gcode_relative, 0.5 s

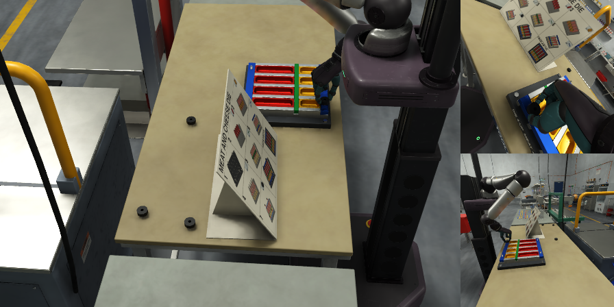R 175 -166 921, 0 1 -100, 85 53 0, 13, tips 17 27 124, 15 65 125, 7 45 62, -10 43 56, -22 42 51. Base. Camera 324 1269 2058, 9 -71 -70, -100 -9 -3

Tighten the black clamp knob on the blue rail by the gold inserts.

G91 G1 X-0.3 Y-0.4 Z-0.1 A-0.4 B-0.1 C-24.1 S0.0
M100 (thumb) -0.5 -0.9 1.2
